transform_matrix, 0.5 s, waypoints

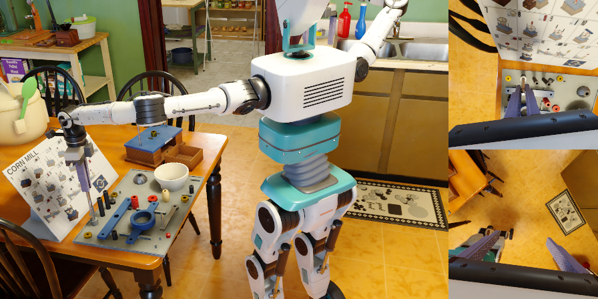R 364 -355 1215, 0 0 -100, 0 -100 0, 128. L 268 723 931, 0 0 -100, 86 -51 0, 11. Base. Camera -1011 911 1732, 76 -43 -49, -51 -86 -3
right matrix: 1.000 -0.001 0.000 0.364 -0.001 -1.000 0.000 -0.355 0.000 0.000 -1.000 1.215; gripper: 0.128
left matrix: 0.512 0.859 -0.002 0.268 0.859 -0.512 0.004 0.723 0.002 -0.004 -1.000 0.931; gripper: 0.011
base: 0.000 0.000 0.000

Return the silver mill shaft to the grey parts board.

left matrix: 0.512 0.859 -0.001 0.268 0.859 -0.512 0.012 0.723 0.010 -0.007 -1.000 0.924; gripper: 0.000
